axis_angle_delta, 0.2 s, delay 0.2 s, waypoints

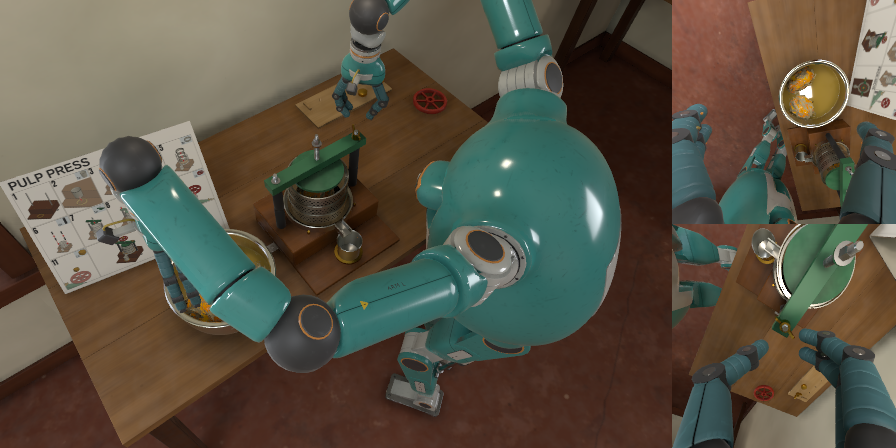R 374 -98 337, 2 1 -100, 99 10 2, 33, tips 0 -26 146, 12 24 147, -12 24 147. L 498 405 391, 0 0 -100, 71 -70 0, 126, tips 0 88 137, 12 -87 139, -12 -87 139. Base. Camera 108 682 1104, 21 -52 -83, -92 -40 2

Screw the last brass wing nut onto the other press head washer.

right position: 3.0 -6.9 -1.4; rotation: 0.00 0.03 -1.00 8.8; gripper: 4.4; thumb: 0.0 -0.6 0.0; index: 0.0 0.6 0.0; middle: 0.0 0.6 0.0
left position: 0.0 0.0 0.1; rotation: 0.95 0.28 -0.10 0.6; thumb: 0.0 -0.1 0.1; index: 0.0 0.1 0.0; middle: 0.0 0.1 0.0
base: 0.0 0.0 0.0
